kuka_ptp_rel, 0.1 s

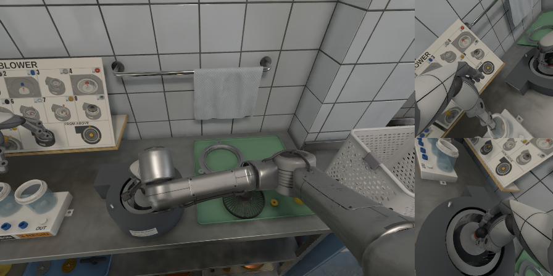R joints 58 15 -77 110 26 -80 65, 507 164 102, 0 -1 -100, 79 61 0, 26, tips 15 29 134, 26 72 136, 6 70 135, -10 46 60. L joints 32 106 -40 129 82 -39 26, 532 440 278, 1 0 -100, -94 34 -1, 104, tips 9 10 133, 25 -112 135, 6 -113 135, -11 -113 131. Torso joints 749. Base. Camera 137 -4 662, 72 -7 -69, -9 -100 0

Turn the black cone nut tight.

R: PTP_REL {A1 2.68, A2 2.13, A3 -0.92, A4 -0.90, A5 7.95, A6 8.02, A7 -11.55}
R: GRIP(35.7)
R: SET_thumb({thumb_x -0.5, thumb_y -2.0, thumb_z 0.0})
R: SET_index({index_x 0.0, index_y 2.4, index_z 0.0})
R: SET_middle({middle_x 0.0, middle_y 3.4, middle_z -0.1})
R: SET_ring({ring_x 0.7, ring_y -1.5, ring_z 2.9})
L: PTP_REL {A1 -0.08, A2 0.05, A3 -0.05, A4 -0.02, A5 0.00, A6 0.15, A7 -0.05}
